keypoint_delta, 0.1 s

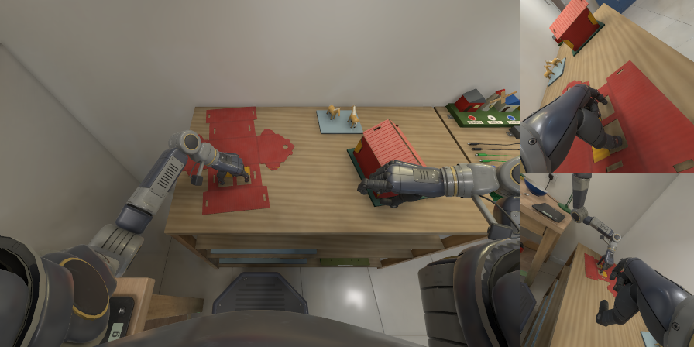R 263 451 214, -37 92 10, -89 -38 24, 28, tips 16 17 107, 16 76 107, 6 43 74, -10 40 66, -21 39 60. L -93 646 373, 1 100 1, -99 1 -11, 49, tips 15 -3 124, 15 -89 126, 6 -43 74, -10 -40 66, -21 -39 60. Base. Head 0 58. Camera 1510, 0 85 53, 100 0 0

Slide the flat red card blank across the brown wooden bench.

R500500501504502499496498502t500500500i500500500m500500499r500500499l500500500 L501510500502500500493502499t499498500i499497500m500500500r500500499l500500500 E500500
